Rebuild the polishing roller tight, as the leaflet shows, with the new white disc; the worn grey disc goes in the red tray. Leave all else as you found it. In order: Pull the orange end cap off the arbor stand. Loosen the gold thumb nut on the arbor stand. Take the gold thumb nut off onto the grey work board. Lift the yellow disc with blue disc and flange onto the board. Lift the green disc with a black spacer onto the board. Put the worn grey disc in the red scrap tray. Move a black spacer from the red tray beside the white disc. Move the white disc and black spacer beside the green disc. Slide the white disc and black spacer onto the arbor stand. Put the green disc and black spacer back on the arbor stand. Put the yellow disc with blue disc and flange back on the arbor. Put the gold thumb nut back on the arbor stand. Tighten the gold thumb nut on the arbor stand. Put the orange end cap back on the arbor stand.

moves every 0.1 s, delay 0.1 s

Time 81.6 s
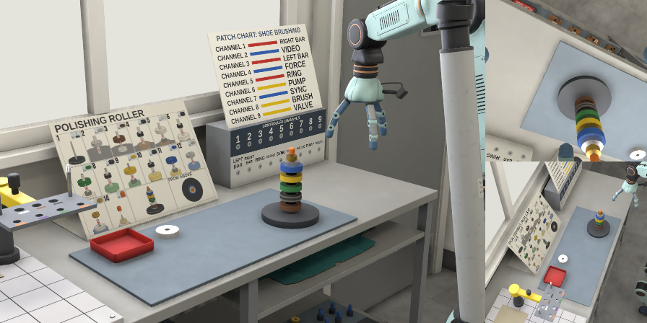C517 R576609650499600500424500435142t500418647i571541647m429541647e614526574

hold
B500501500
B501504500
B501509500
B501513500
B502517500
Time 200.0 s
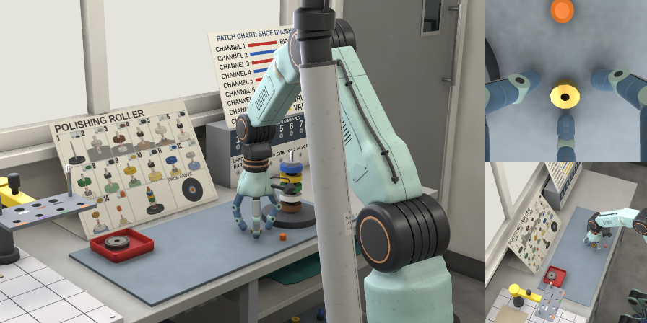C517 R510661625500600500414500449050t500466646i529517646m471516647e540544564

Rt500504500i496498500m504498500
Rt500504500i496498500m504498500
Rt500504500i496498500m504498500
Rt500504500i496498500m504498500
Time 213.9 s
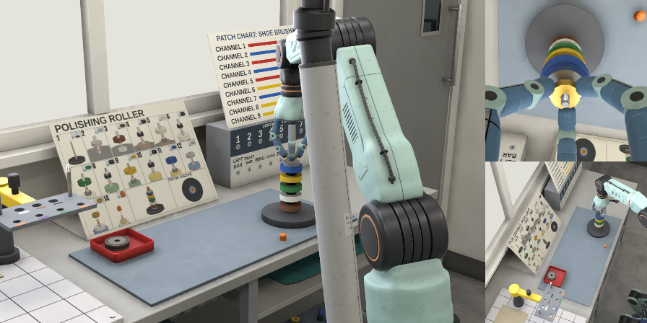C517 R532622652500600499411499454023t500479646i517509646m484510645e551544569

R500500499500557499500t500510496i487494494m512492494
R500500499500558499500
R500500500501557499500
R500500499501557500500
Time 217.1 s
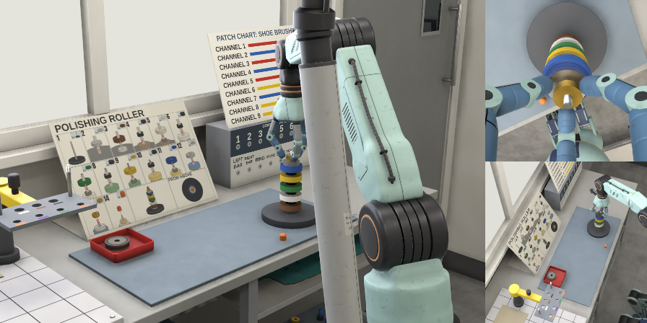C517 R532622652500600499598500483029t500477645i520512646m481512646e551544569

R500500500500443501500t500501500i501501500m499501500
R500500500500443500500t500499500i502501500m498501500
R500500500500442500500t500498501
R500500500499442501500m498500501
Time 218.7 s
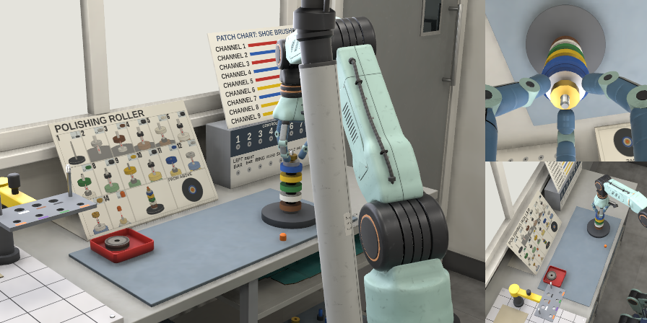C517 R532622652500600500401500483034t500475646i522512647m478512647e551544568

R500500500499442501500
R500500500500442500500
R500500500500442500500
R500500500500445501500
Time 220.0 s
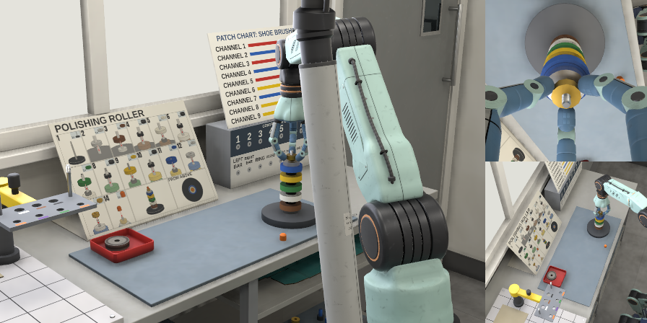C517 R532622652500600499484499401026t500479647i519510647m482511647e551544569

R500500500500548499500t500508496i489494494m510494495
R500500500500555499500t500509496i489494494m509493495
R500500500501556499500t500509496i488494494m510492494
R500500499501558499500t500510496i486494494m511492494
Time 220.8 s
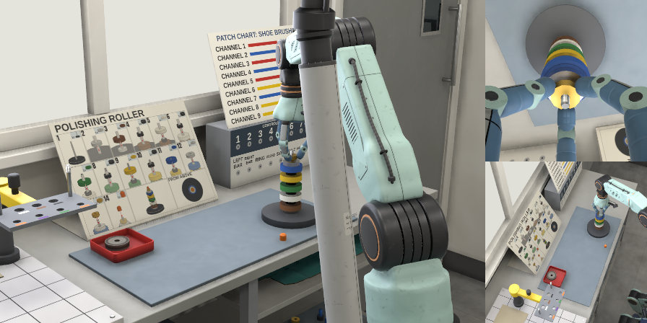C517 R532622652500600500400500506022t500480646i517509646m484510646e551544569

R500500499500557500500
R500500499500557500500
R500500499500558499500m512491493
R499500499500557499500
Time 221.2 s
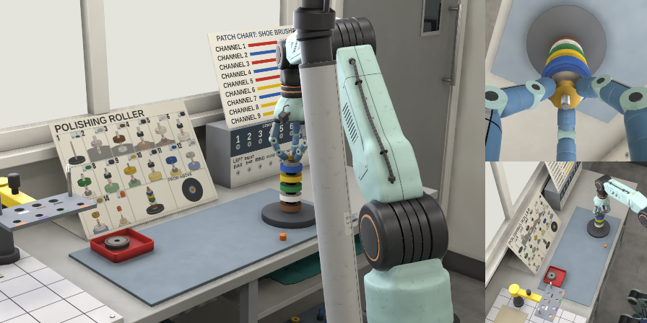C517 R532623652500600499440500580022t500481646i516509646m484510646e551544569

R499500499501557499500
R500500499501557500500
R499500499500557500500
R499500499500557500500
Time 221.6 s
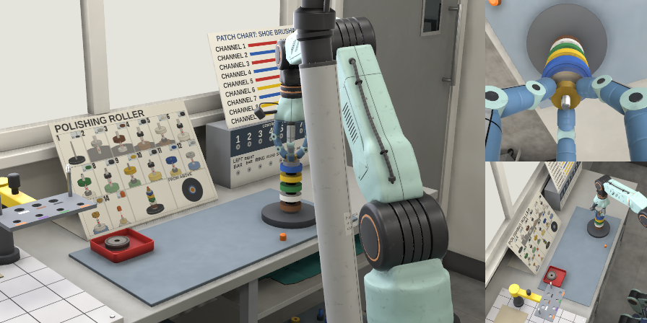C517 R533623652500600500521500598022t500481646i516510646m484510646e551544568

R499500499500557499500
R499499499500557499500
R499500500500557500500t500509496i488492493
R499500499501558500500
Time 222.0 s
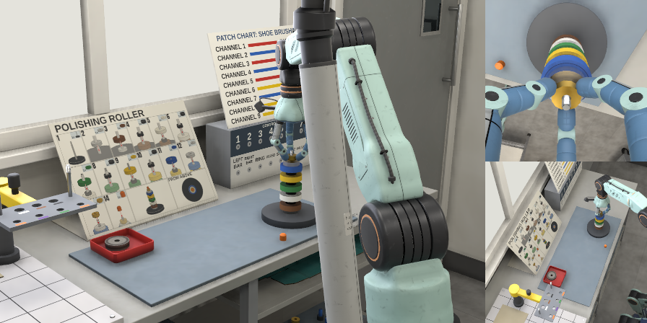C517 R533623652500600499588500547022t500481645i516510646m484510646e551544569

R499500499500557499500
R499500500500556499500
R499500500500557500500
R499499500501558500500
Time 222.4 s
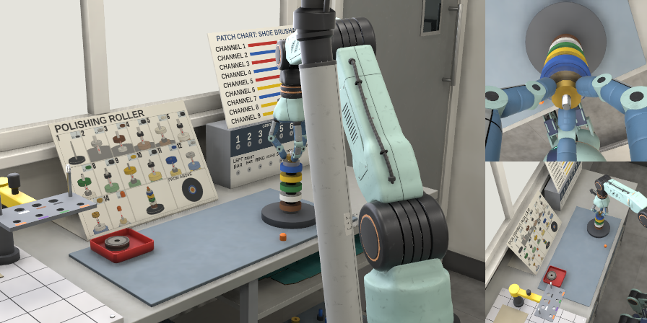C517 R533623652500600499597499474022t500481646i517509646m484510645e551544569

R499500500500553499500
R499500500500532499500
R499499500500512500500
hold
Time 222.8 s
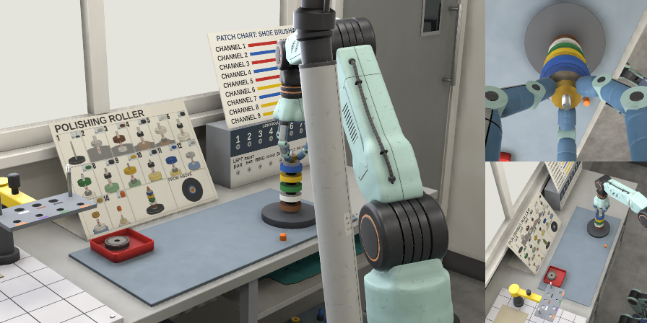C517 R532623652500600499549499413022t500481646i517509646m485510645e551544569

hold
R500500500500498500500t500507497i489495495m508493496
R500500500500493500500t500502499i496498499m503497499
R499499500500474500500t500499500i501500500m499501500
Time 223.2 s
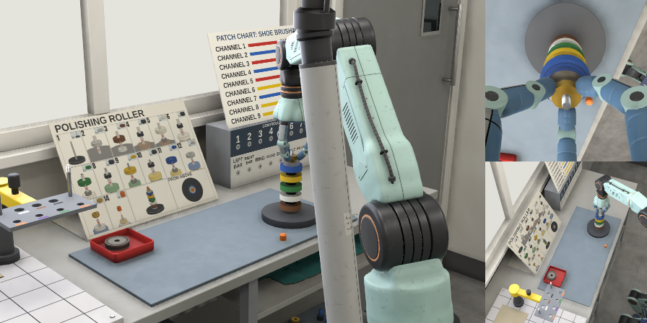C517 R532623652500600499545499411022t500481646i517509646m485510645e551544569

R499500500500453501500t500497500i503501500m498502500
R500500500500444501500t500497500i503501500m498502500
R500500500500443500500
R500500500500442500500m498501500
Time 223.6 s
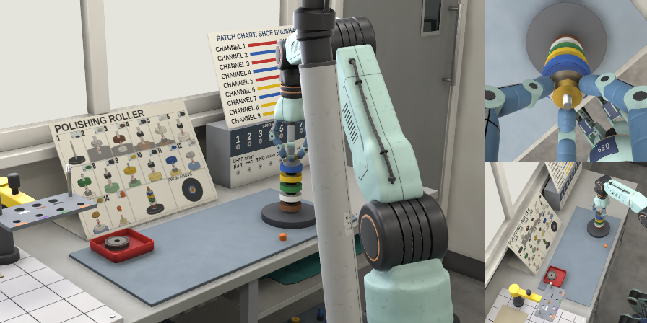C517 R532623652500600500587500452028t500478646i520511646m482511646e551544568

R500500500499442501500t500499500i501501500m497501500
R501500500499442501500i501501500
R500500500500443501500t500498500
R500500500500443501500t500499501i501501500
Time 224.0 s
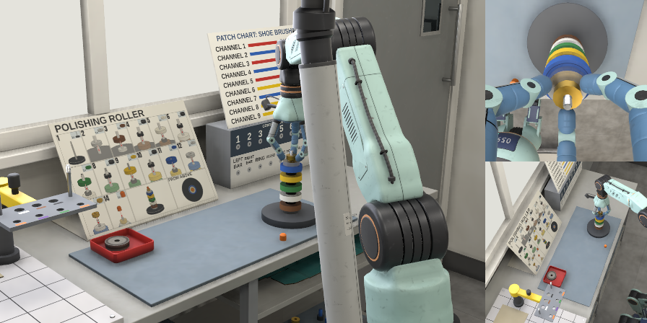C517 R532622652500600499596500526031t500476646i521511646m480512646e551544569

R500500500500441500500t500499501m499500501
R500500500500442500500
R500500500499443501500
R500500500499442501500
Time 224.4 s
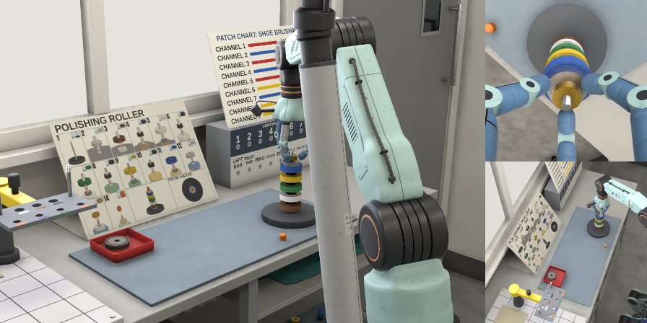C517 R532623652500600500532500595034t500475647i522512647m478513647e551544568

R500500500500443500500
R500500500500442500500
R500500500499442501500
R500500500499442501500
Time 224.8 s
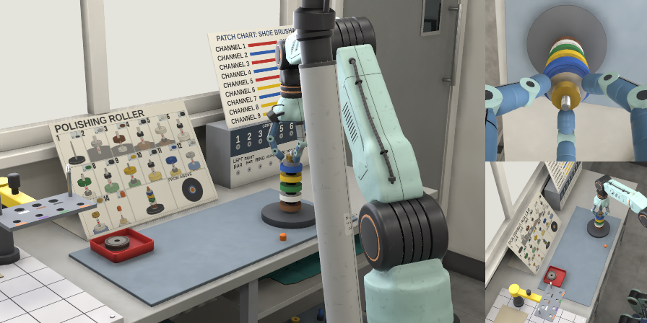C517 R532622652500600500449500586034t500475647i522512647m478513647e551544568

R500500500500442500500
R500500500500442500500
R500500500500443501500
R500501500500442501500
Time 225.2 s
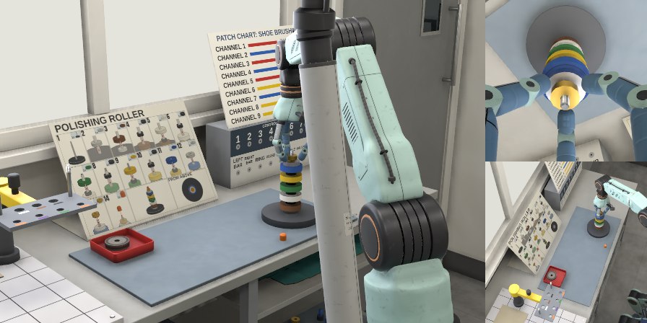C517 R532622652500600499401500515034t500475647i522512647m478513647e551544568

R500500500500442500500
R500500500500442500500
R500500500499442501500
R500500500499442501500
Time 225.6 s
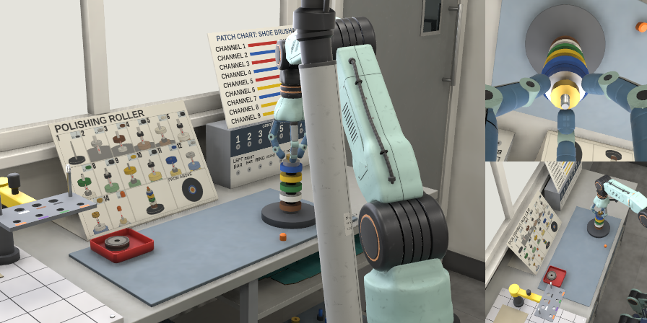C517 R532623652500600500424500435034t500475647i522512647m478513647e551544568

R500500500500446500500
R500500500500467500500
R500500500500488500500
hold
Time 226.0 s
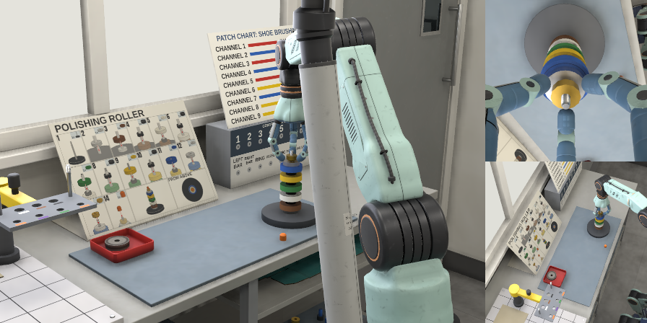C517 R532623652500600499487499401034t500475647i522512647m478513647e551544569

hold
Rt500506500i496498500m505497500
hold
R500500500500501500500i496498500
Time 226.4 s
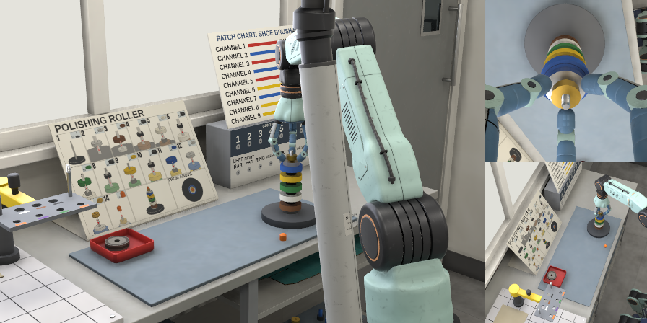C517 R532623652500600499488499401030t500478647i521512647m480512647e551544569

R500500500500502500500t500502499i497499499m503498498
R500500500500505500500t500502499i498499500m501499499
R500500500500511500500i497499500
R500500500500520500500t500503499i497499499m502498499
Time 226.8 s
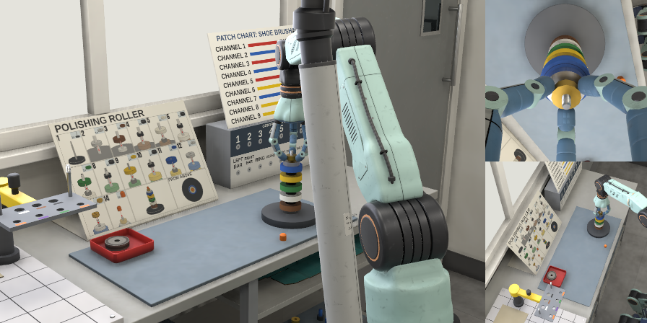C517 R532623652500600499483499402026t500479647i519510647m482510646e551544569

R500500499500530500500t500508496i490495495m509494495
R500500499500542500500t500513494i484491491m516491492
R500500500500551499500i485492492
R500499500500555499500t500515493i483491490m517490490
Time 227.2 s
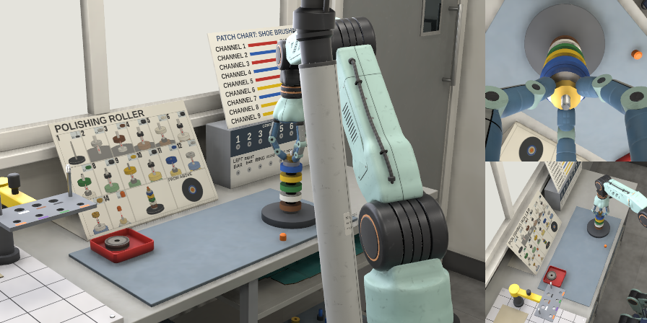C517 R532623652500600499436499423022t500481646i517509646m484509646e551544569

R500499499501556499500t500517492i481490489m519488489
R500499499501557499500m518488489
R500499499500557500500t500516492
R500499499500556500500t500515493i482491490m518489490
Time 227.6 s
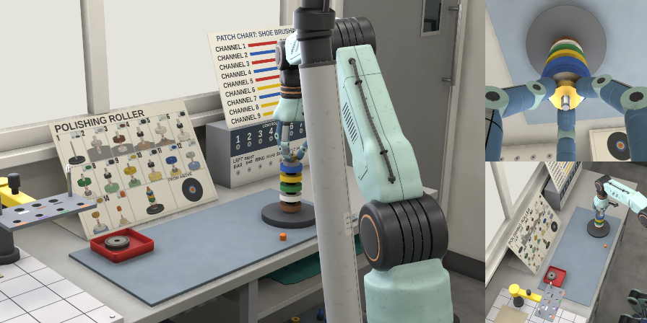C517 R532623652500600500400500498021t500481646i516509646m484509646e551544568

R499499499500555499500
R499499499500556499500
R499499499500557500500t500514493i484491491m517489490
R500499499500556500500t500514494m517490491
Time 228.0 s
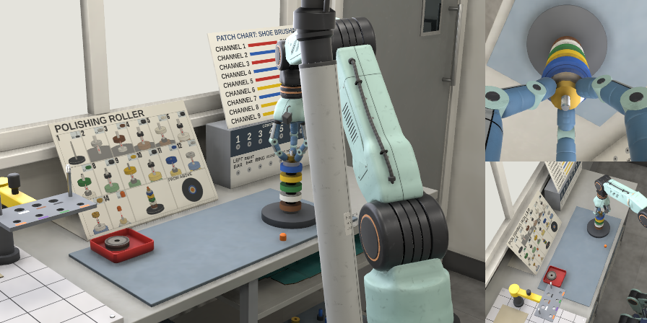C517 R532623652500600499432501573021t500481646i516509645m484509646e551544569

R499499499500554500500i485491492m516490491
R499499499500543499500t500513494
R499499499500530500500
R499499500500524500500t500511495i486492493m514490492
